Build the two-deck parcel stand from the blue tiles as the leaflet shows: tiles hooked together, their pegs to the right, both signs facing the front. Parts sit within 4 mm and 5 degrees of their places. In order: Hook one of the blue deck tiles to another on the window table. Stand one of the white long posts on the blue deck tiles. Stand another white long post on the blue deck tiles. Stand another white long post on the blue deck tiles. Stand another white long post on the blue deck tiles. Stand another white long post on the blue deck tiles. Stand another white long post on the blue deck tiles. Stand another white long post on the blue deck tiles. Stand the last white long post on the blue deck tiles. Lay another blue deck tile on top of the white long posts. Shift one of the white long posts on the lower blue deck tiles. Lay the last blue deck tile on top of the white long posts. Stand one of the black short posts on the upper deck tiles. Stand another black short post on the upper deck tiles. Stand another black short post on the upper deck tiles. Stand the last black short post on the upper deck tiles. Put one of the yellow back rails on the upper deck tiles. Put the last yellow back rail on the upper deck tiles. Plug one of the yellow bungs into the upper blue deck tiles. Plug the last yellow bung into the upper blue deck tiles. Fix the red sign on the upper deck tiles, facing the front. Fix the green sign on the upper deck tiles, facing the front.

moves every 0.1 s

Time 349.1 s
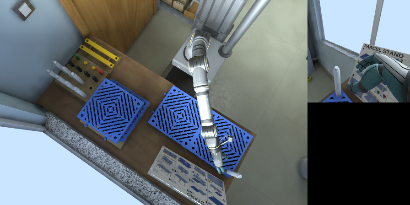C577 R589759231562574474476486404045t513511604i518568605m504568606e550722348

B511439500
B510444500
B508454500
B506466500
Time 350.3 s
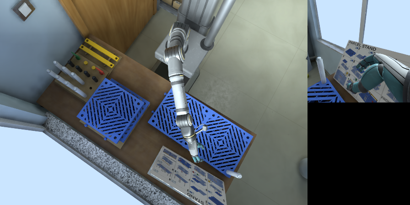C577 R560759244562574473476486404045t513511604i518568605m504568606e525722359

R453500522502507504500
R444500527503509505500
R439500530503510506500
R437500531503510506500
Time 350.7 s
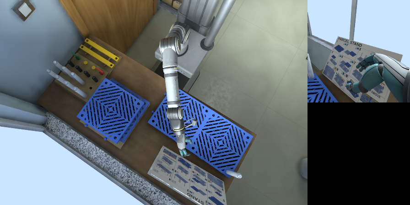C577 R545760250556577470468487406045t513511604i518568605m504568606e519713368

R437500531502510506500
R437500530503510506500
R437500530503510506500
R437501530503510506500
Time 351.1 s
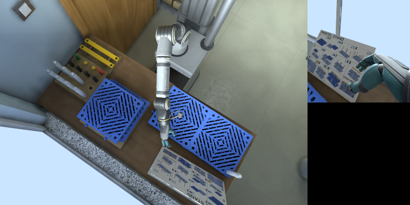C577 R520760262545582465456486411045t513511604i518568605m504568606e515707378

R437501530503510506500
R438501531504510506500
R439500531504511506500
R439501532505512506500
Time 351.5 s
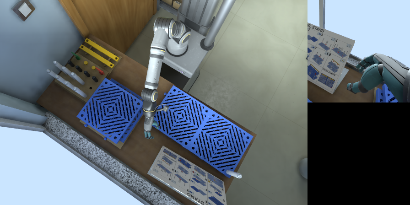C577 R498760272535586463447486416045t513511604i518568605m504568606e512703385

R438501532505512506500
R439501533505512506500
R439501533505512506500
R440500534505512506500
